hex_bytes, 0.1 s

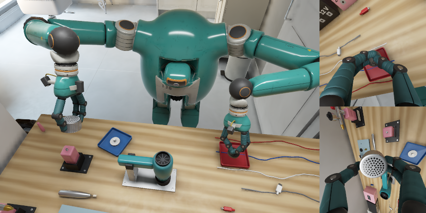R -277 487 385, -11 90 -43, 20 44 88, 49, tips 0 -33 145, 12 33 146, -12 33 146. L 261 670 393, 3 91 -42, -79 28 54, 0, tips 0 9 145, 12 0 143, -12 -12 147. Base. Camera 770, -1 74 67, 100 2 0

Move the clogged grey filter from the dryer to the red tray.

800800800800800800B9F8008008008008008008008008007BA80D8808018057D7FFF800800800800800800800800800800800800
